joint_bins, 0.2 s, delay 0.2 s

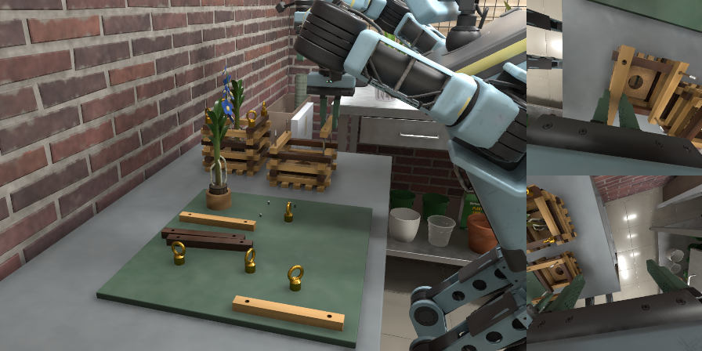R joints 158 41 -103 80 -64 106 -140, 534 -284 287, 0 0 -100, 0 -100 0, 110. L joints 147 13 -96 104 -66 84 -1, 409 -5 153, 0 0 -100, 100 1 0, 17. Torso joints 357. Base. Camera 253 1066 433, 27 -89 -36, -96 -29 0

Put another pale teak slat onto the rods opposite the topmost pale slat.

128 128 128 128 128 128 128 255 128 129 128 129 127 127 129 0 128 128 128 128
